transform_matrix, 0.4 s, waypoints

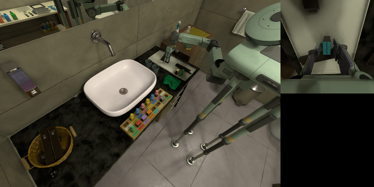R 732 -49 53, 0 0 -100, -15 99 0, 37. Base. Camera 38 905 864, 46 -42 -78, -60 -80 7
matrix: -0.988 -0.151 0.002 0.732 -0.151 0.988 -0.002 -0.049 -0.001 -0.002 -1.000 0.053; gripper: 0.037
base: 0.000 0.000 0.000

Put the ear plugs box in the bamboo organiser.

matrix: -0.988 -0.152 0.002 0.732 -0.152 0.988 -0.002 -0.049 -0.001 -0.002 -1.000 0.054; gripper: 0.017
